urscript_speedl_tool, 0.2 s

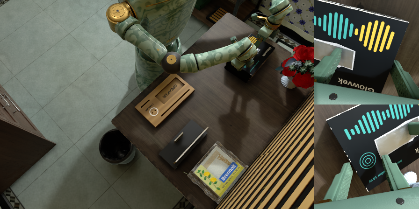R 357 998 596, 30 93 23, 73 -37 57, 50. L 451 1013 716, -13 98 -15, 67 19 72, 80. Base. Camera 1857, -6 93 37, 100 6 0

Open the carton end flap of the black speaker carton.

speedl(in_tool([0.005, 0.011, 0.005, 0.00, 0.00, 0.00]), a=5) # right
rq_move(140) # right
speedl(in_tool([0.000, 0.000, 0.000, 0.00, 0.00, 0.00]), a=5) # left
rq_move(70) # left
set_base([0.000, 0.000, 0.00])
